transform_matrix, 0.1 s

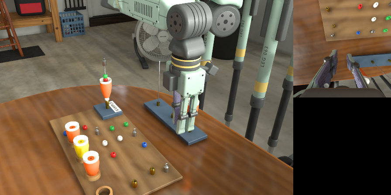R 603 231 875, -1 0 -100, -19 -98 0, 27. Base. Camera 1004 630 1258, -52 -70 -49, -80 59 1
matrix: 0.981 -0.192 -0.005 0.603 -0.192 -0.981 -0.004 0.231 -0.004 0.005 -1.000 0.875; gripper: 0.027
base: 0.000 0.000 0.000

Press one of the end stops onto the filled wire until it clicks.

matrix: 0.972 -0.234 0.004 0.638 -0.234 -0.972 -0.001 0.250 0.004 0.000 -1.000 0.849
